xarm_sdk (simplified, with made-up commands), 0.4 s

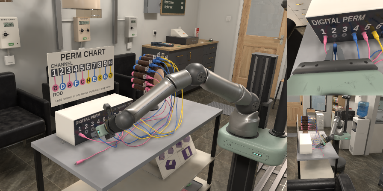R 631 -477 862, 1 -82 -57, -100 -1 -1, 12. Base. Camera 1343 374 1429, -74 -59 -32, -64 77 4
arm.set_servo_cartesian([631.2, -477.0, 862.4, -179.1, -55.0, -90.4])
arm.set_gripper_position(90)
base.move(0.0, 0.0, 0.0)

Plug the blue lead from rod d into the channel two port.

arm.set_servo_cartesian([630.9, -506.3, 862.8, -179.9, -55.2, -89.8])
arm.set_gripper_position(0)
